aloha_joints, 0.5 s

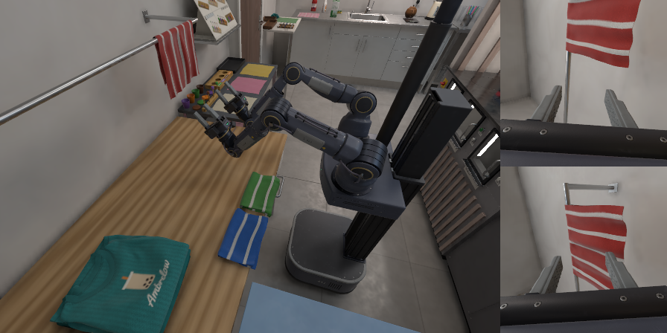R joints -5 74 -3 72 -10 -102 -107, 711 -120 1150, 67 -1 74, 74 -1 -67, 60. L joints -11 75 -10 71 -2 -101 77, 714 106 1150, 67 0 74, 74 0 -67, 60. Torso joints 580. Base. Camera 273 866 1650, 21 -69 -69, -96 -29 0
[-0.185, 1.314, -0.181, 1.234, -0.037, -1.769, 1.351, 0.55, -0.083, 1.291, -0.044, 1.255, -0.176, -1.775, -1.874, 0.55, 0.580, 0.000, 0.000, 0.000]

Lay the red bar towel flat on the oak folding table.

[-0.187, 1.307, -0.181, 1.248, -0.037, -1.778, 1.350, 0.55, -0.085, 1.284, -0.044, 1.268, -0.177, -1.784, -1.877, 0.55, 0.580, 0.087, -0.045, -0.001]
